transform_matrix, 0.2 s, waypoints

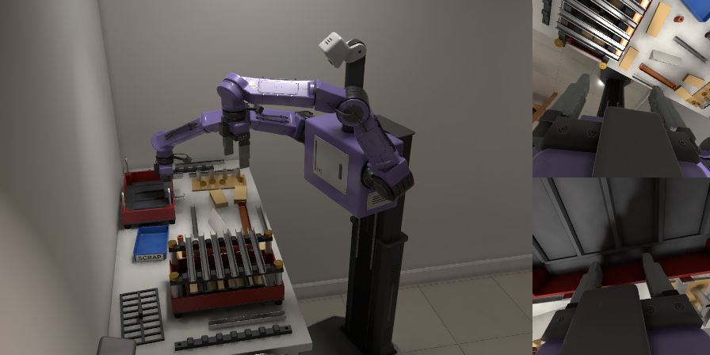R 546 -499 941, 0 0 -100, -31 -95 0, 65. L 490 19 1283, 0 0 -100, 0 -100 0, 94. Base. Camera 1119 1344 1975, -43 -78 -46, -87 49 -1
right matrix: 0.949 -0.314 0.001 0.546 -0.314 -0.949 -0.003 -0.499 0.001 0.002 -1.000 0.941; gripper: 0.065
left matrix: 1.000 0.000 -0.001 0.490 0.000 -1.000 0.001 0.019 -0.001 -0.001 -1.000 1.283; gripper: 0.094
base: 0.000 0.000 0.000

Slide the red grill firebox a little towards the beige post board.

right matrix: 0.950 -0.311 -0.003 0.538 -0.311 -0.950 -0.002 -0.497 -0.002 0.003 -1.000 0.941
left matrix: 1.000 0.000 0.000 0.489 0.000 -1.000 0.000 0.020 0.000 0.000 -1.000 1.283
